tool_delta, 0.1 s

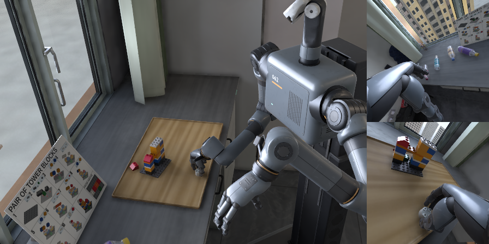R -17 1210 1348, -1 100 -1, -43 0 90, 33, tips 17 21 124, 26 70 125, 6 71 125, -13 40 66. L 89 817 733, 0 100 0, 91 0 42, 96, tips 17 13 122, 29 -106 123, 6 -107 125, -18 -107 121. Base. Camera 1240, -4 58 82, 100 7 0

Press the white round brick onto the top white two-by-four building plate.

R500500503500500500491t500505500i499494500m500495500r500500500 L500500500 B500500500
